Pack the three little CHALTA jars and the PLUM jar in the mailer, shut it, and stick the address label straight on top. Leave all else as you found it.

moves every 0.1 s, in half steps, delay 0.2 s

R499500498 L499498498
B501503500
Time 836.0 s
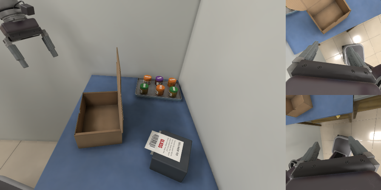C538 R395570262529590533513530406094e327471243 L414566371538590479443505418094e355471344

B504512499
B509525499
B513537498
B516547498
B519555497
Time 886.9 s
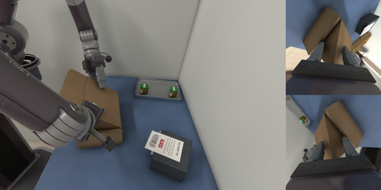C538 R470593330501573568459563433059e418503291 L461596375525573436558436449070e425489403

R433434457516534539500 L503506525508536470500
R416436478520542548500 L510506522506538471511
R413442499522544551500 L514508520506538471500
R415448516524544551500 L518506516503538470500
R422456532524546551500 L523506511503538470500
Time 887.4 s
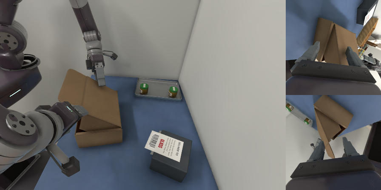C538 R455578319501564577426552458059e406491284 L463598380522571433522430432087e427493408

R429464547523546553460 L525506506502536468504
R437470559523544553460 L525504501501536469500
R445476566522544551460 L526504499501536469500
R451482574524546551481 L530504493500536467500
R461486581524546551500 L533504485500534467500
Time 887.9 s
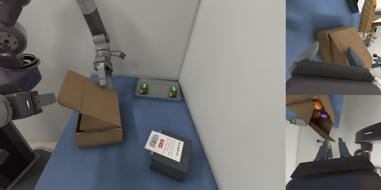C538 R437569330510550586401515502019e393482288 L469600383518566427478430432092e433499412

R471492584523544549500 L529504473499528474500
R484498587521540545500 L524502462500520482500
R498506585518536542500 L517500448500510491500
R510510577517532536500 L513500439
R517512558513524527500 L511500444
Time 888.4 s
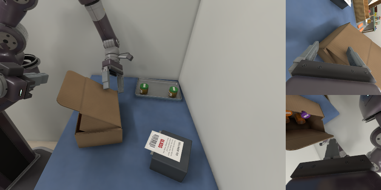C538 R429567353525540588413469539000e389480299 L477601377513562422447438442091e439504408

R516510539508516516500 L507500455
R509506520503508507500 L502498472
R501502506502504504500
hold
hold
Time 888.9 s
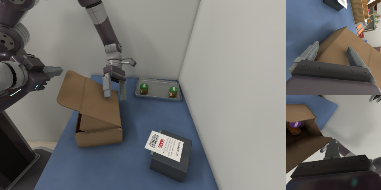C538 R433570365532539587428451548000e392483306 L480601366513562422447438442091e440504402

R507510501 L489494501
R513522505500498496500 L484490503501498497500
R504530503503498488500 L486492502
R488536499504498480500
R488544497503500479500e538552515 Le502500499
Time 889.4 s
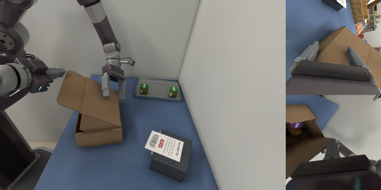C538 R435573365532538587426452548000e397486308 L478600366515562423447439441091e439502402

R492546497503502479500
R499548498502502477500
R509548500502502477500
R518548500503504479500
R523546502503504479500
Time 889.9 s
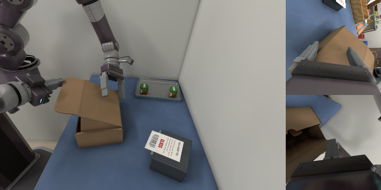C538 R431584365537527589417466545000e408502312 L478600366515562423446440441093e439502402

R526542503504502480500
R533538504504502480500
R540528505503502483500
R543520506502504486500 L492502497501500502500
R543508506
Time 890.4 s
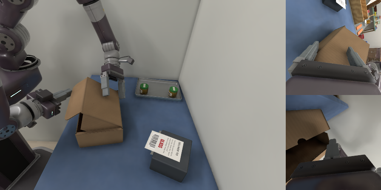C538 R438596366541516590413479544000e417519314 L478600367515561422447439441092e439502403

R537500504500502496500
R523496502
R511496499
hold
hold
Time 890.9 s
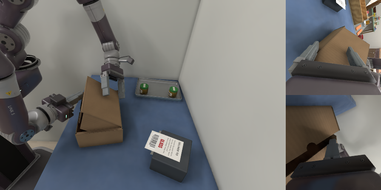C538 R446598368542514590412483544000e419521314 L478599367515561422447438441091e439502403

R503496501 L496512502
R505496502 L500518504
R503496501500502500500 L500522504
R498496501 L496526500
R495496498 L495528498504504498500
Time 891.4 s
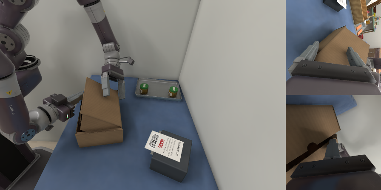C538 R446598368543514589412483545000e419521314 L479601367515561422448438442092e440504404

R492496497 L495528498
R492494497 L495530498
R490494498 L496532497
R484492494 L496534497
R473490486 L498532496
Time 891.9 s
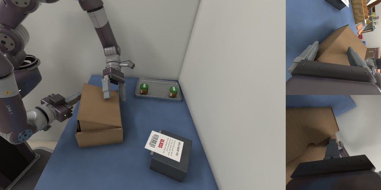C538 R444598367543515589412482545000e419521315 L478606368514559421447437443093e443509405

R468484475502500499500 L501522497
R473480471 L501514497
R484486481 L501510497
hold
hold
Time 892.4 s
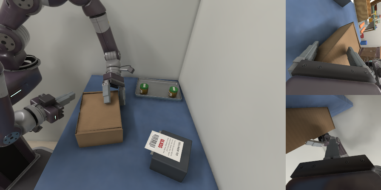C538 R438595362543514589413483545000e417518311 L478611368513560421447437443093e445512405

hold
hold
hold
R501500497
hold
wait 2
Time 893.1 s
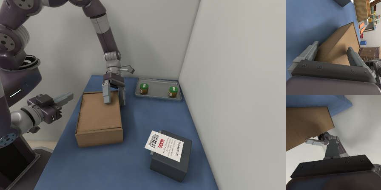C538 R438595362543514589412483545000e418519311 L478611368513560421447437443093e445512405

R499486483 L502488499
R503474463498500496500 L505466502505498497500
R517466439488502488500 L519438507504496500500
R537468425474504477500 L530424512503492505500
R560480421461504465500 L539432512501482517500
R578492426453504458500 L539446512501470526500
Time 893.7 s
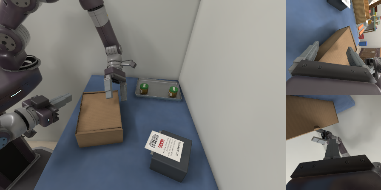C538 R443589351546518587412494548000e415510299 L482600369515562423450437440091e440504404

R585502436450506455500 L516448510503462534500
R584508444450506455530 L486448507503458539460
R582512450449506453500 L453466500501456539460
R584514453449508453500 L435494493500456538460
R588516456449508453500 L443512492501468530460
